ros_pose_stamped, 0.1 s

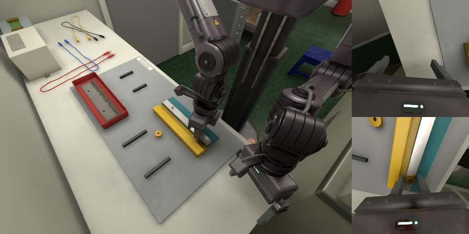R 449 27 56, 1 0 -100, -98 -20 -1, 35. L 548 236 110, 26 8 -96, -53 -82 -21, 110. Base. Camera 734 173 554, -44 -40 -80, -66 75 -1
right_pose: {position: {x: 0.4485, y: 0.0272, z: 0.0565}, orientation: {x: -0.773, y: 0.634, z: -0.002, w: 0.004}}
right_gripper: {position: 0.0351}
left_pose: {position: {x: 0.5484, y: 0.2355, z: 0.1096}, orientation: {x: -0.948, y: 0.286, z: -0.116, w: 0.075}}
left_gripper: {position: 0.1100}
base: {forward: 0.0000, left: 0.0000, turn_left: 0.000}

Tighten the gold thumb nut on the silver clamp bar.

right_pose: {position: {x: 0.4483, y: 0.0279, z: 0.0562}, orientation: {x: -0.773, y: 0.634, z: -0.001, w: 0.003}}
right_gripper: {position: 0.0001}
left_pose: {position: {x: 0.5483, y: 0.2358, z: 0.1098}, orientation: {x: -0.948, y: 0.286, z: -0.116, w: 0.076}}
base: {forward: -0.0002, left: 0.0001, turn_left: 0.000}
